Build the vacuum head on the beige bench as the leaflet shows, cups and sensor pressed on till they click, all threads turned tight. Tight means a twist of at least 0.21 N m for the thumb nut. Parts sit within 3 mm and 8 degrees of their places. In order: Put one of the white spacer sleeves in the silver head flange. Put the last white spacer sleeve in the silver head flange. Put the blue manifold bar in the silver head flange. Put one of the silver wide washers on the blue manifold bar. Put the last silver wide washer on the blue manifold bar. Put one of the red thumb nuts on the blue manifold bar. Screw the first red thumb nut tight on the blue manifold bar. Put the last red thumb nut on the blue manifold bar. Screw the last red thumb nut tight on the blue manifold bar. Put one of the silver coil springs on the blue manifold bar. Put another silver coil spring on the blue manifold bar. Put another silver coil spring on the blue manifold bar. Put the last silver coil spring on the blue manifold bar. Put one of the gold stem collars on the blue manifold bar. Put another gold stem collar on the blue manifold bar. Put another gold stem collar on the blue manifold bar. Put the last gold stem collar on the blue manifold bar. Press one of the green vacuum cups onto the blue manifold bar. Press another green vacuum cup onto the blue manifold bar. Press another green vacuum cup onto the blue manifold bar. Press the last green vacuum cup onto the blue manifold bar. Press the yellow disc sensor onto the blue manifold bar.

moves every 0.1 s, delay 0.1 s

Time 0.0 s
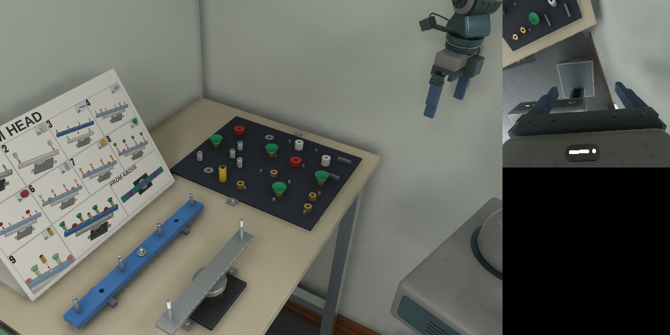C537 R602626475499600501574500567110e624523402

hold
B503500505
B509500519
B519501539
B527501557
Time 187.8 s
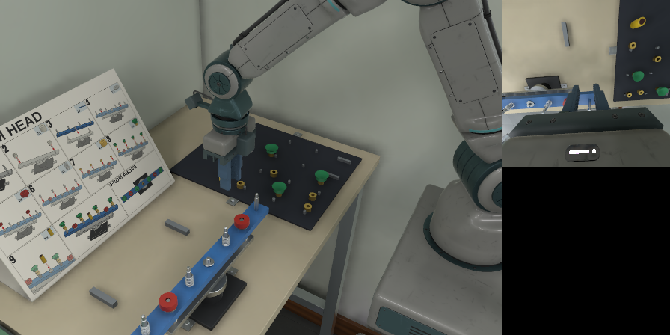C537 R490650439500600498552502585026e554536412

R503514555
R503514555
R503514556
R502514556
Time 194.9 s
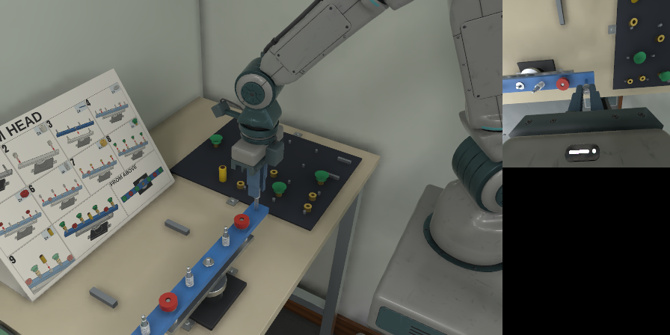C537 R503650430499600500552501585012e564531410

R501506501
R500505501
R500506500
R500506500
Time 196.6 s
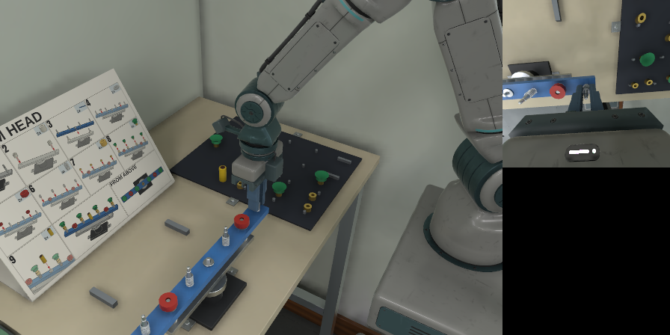C537 R503658430499600500552501585012e558534410

hold
hold
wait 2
R500497500
R500493500
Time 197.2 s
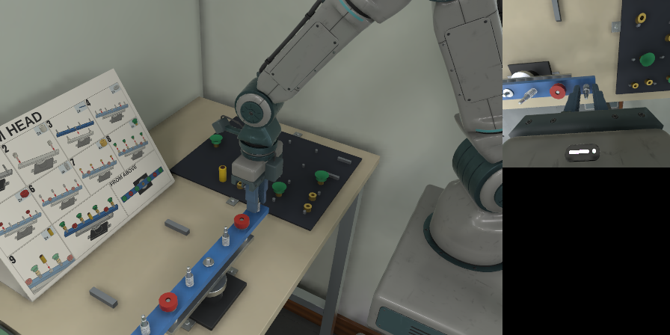C537 R503658430499600500552501585022e558534410

R500486500500497500500
R500480500500492500500
R501477501500487500500
R502478502500484500500
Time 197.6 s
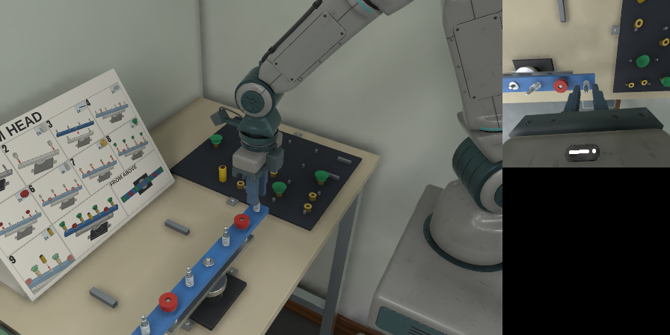C537 R503652430499600500546501589022e562532410

R505484504500482500500
R509490508500481500500
R515498513500481500500
R520504517500481500500
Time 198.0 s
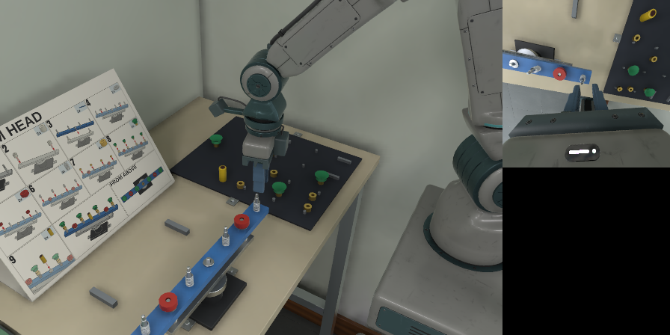C537 R505646432499600500522501597022e568530412

R522510519500481500500
R523513519500481499500
R522515519500481499500
R522516519500481500508
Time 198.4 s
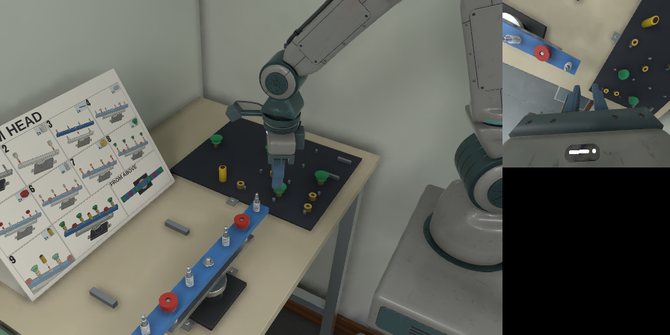C537 R514650439499600500496500600022e571529415

R523516519500482500500
R523516519500482500500
R522517518500481500500
R521519518500481500500
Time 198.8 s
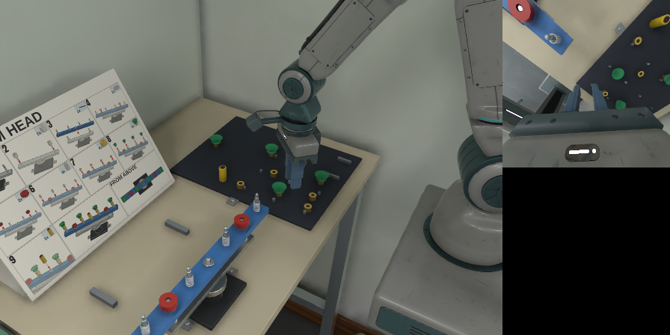C537 R523657447499600500471500596022e570529420

R520520516500481499500
R517520515500481499500
R514520511500481500500
R510520509500482500500
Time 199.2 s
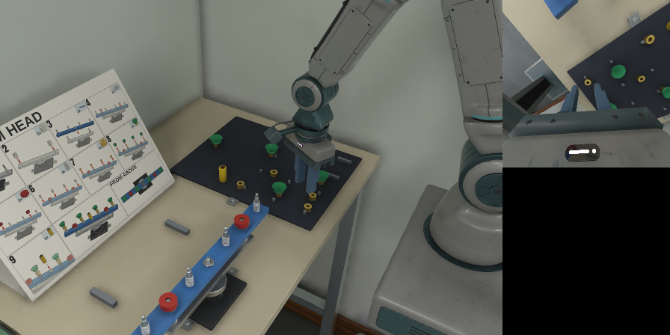C537 R530665453500600499446500584030e568531426

R506517505500485500500
R503514503500489500500
R502509501500494500500
R501506500
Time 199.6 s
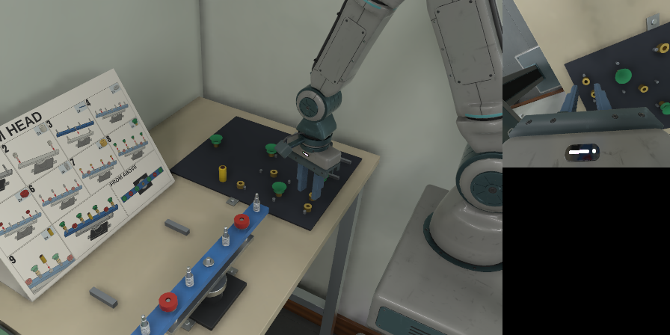C537 R533671456500600500431500573030e564534432

hold
hold
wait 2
R500506500
R500512500
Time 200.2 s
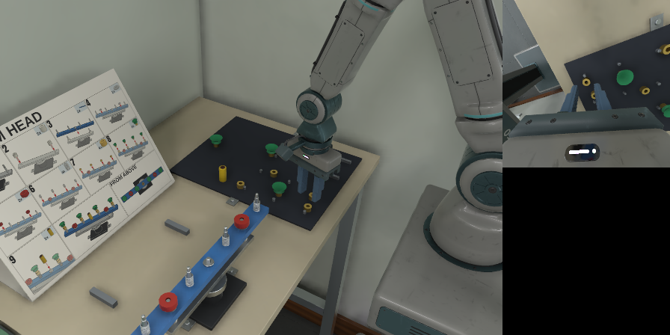C537 R533672455500600500431500572030e563535433

R500518500
R500520501
R500518500
R500514500
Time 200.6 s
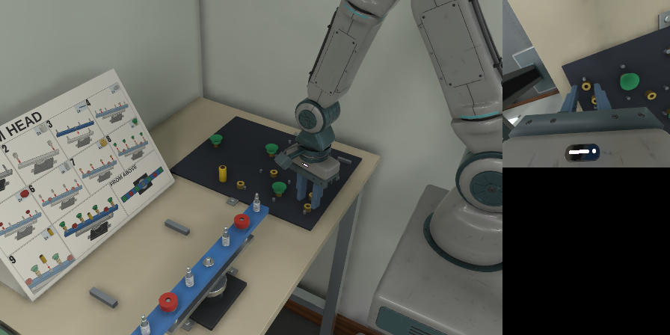C537 R533678456500600500431500572030e558538437

R500508500
R500504500
hold
hold
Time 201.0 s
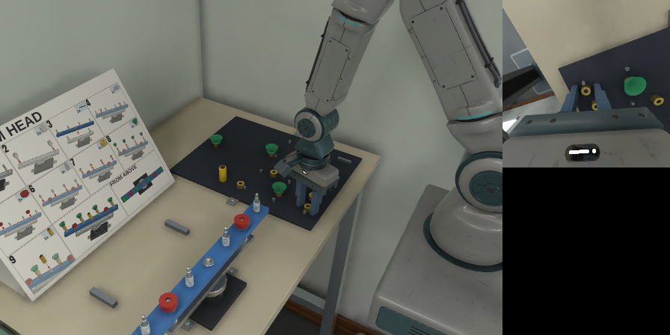C537 R532683456500600500431500572030e555541439

R500500500501500500470
hold
hold
hold
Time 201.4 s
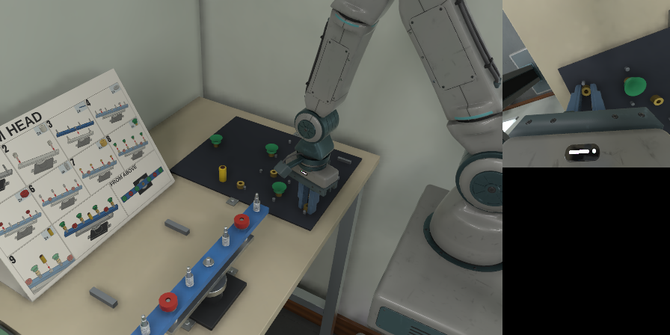C537 R532683456500600500431500572016e555541439

hold
hold
R500490500
R500478500
R498461497500503500500e528477473
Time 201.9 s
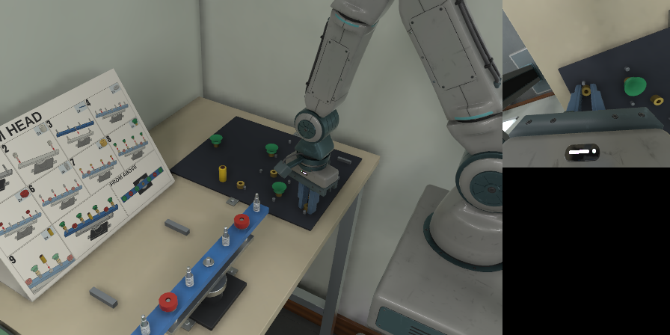C537 R532682456500600500431500572016e555540438

R494450492500507500500e534474465
R486447483500512500500
R480453474500515500500
R474462466500517500500
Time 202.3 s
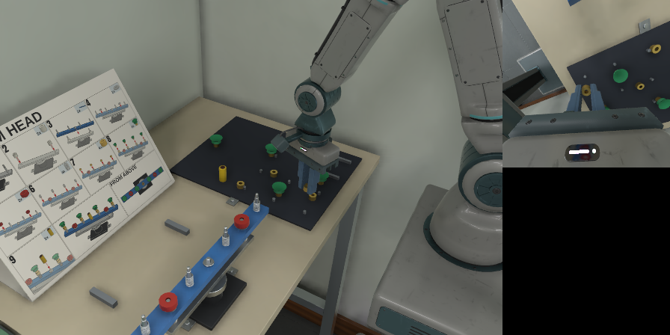C537 R530664452500600500438499578016e568531426

R469469460500517500500
R467476457500517499500
R465481455499517500500
R465486454499517500500
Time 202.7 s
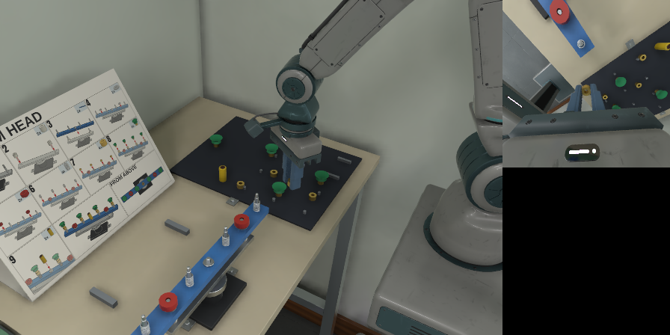C537 R519650437500600501457499590016e574527416

R464489453500517500500
R464491453500517500500
R464493453500517500500
R464493453499518500500
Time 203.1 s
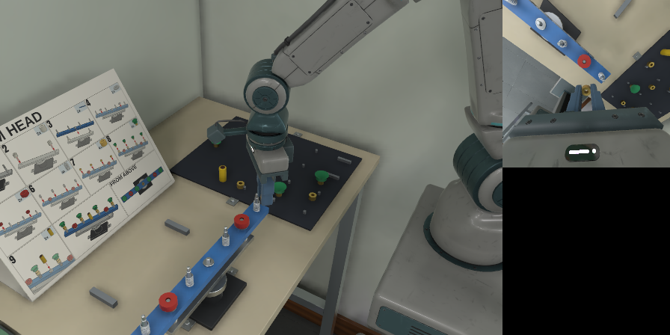C537 R505645418501600500480500598016e569529410

R464493453500517500500
R464493453500517501500
R464493453500517501500
R464493453499517501500
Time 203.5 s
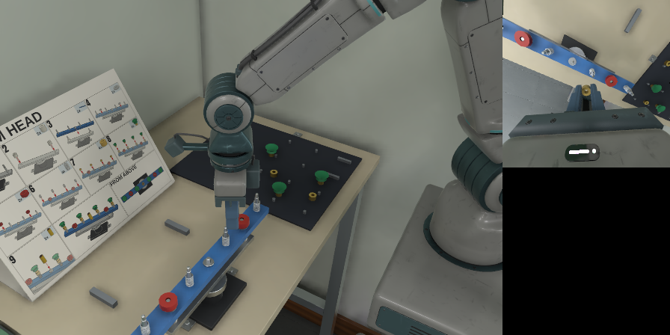C537 R491643399501600500503500600016e561533403

R464493453499517500500
R464493453500517500500e477520473
R464493453500517500500e477522471
R464497452500517500500
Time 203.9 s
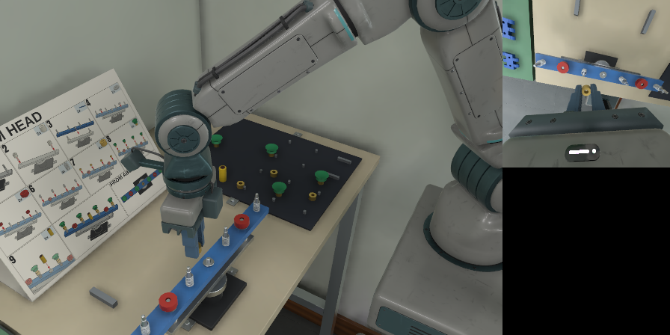C537 R476640381501600499527501596016e552540394

R465503455500517501500
R472514464500514501500
R481522474499510501500
R490522487
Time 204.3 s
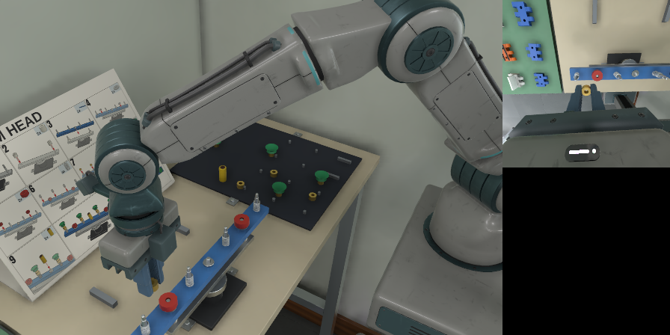C537 R463641363501600499548500588016e542550383

R496517495499502500500
R500509500
hold
hold
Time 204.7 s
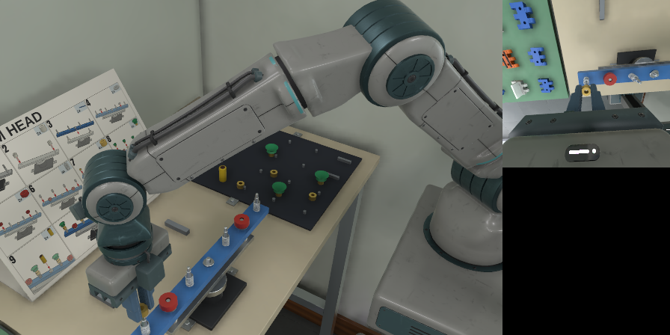C537 R460648359501600498552501585016e538555381

hold
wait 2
R500501500
R500503500
R500505500
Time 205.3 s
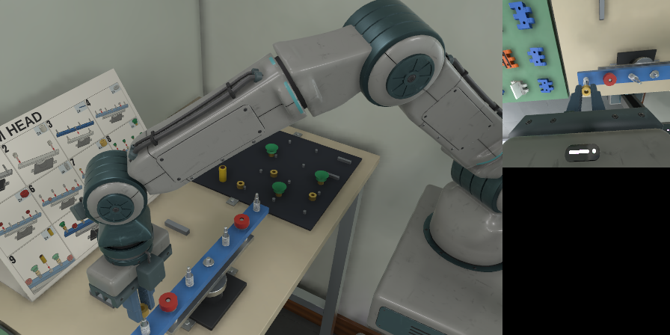C537 R460648359501600498552501585016e538555381

R500506500
R500506500
R500506500
R500505501
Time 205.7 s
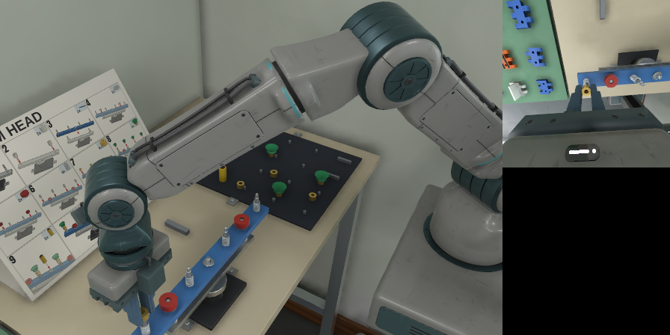C537 R460650359501600498552501585016e537556380

R500505501
R500506500
R500507500
R500506500
